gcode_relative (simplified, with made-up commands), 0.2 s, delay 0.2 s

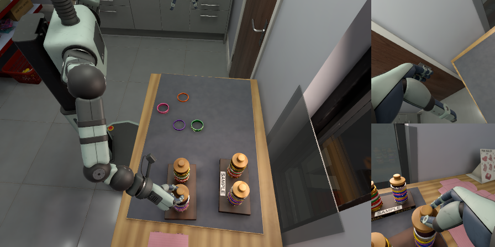R 370 -657 181, 60 29 -75, 43 -90 0, 8, tips 14 24 104, 13 52 105, 6 37 53, -9 36 47. L 499 8 431, 0 0 -100, -100 0 0, 81, tips 13 10 103, 18 -89 104, 3 -89 105, -11 -90 102. Base. Camera 351 -865 893, 10 55 -83, 99 -17 1

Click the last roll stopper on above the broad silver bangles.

T1 G91 G1 X0.0 Y-0.6 Z-5.5 A-0.8 B0.2 C0.0 S0.0
T1 M100 (thumb) 0.3 -1.5 1.0
T1 M100 (index) 0.0 1.0 0.6
